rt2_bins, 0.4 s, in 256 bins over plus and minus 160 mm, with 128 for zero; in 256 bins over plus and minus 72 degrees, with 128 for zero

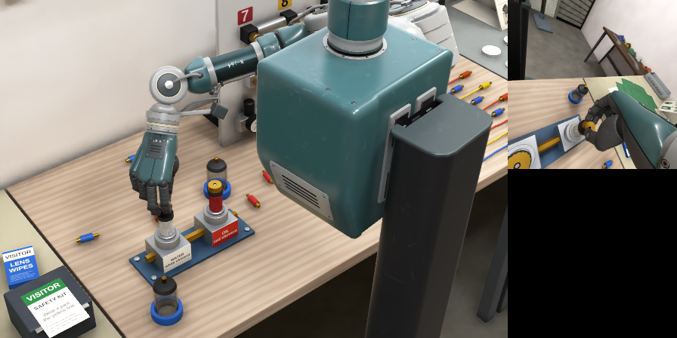R 420 39 150, 0 0 -100, -53 85 0, 11, tips 13 32 123, 23 57 124, 6 60 125, -10 41 62, -21 40 56. Base. Camera -480 708 1136, 55 -55 -63, -71 -71 1

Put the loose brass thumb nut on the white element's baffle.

0 128 127 128 128 129 150 207 127 124 128 128 131 128 128 132 128 128 128 128 128 128 128 128 128 128
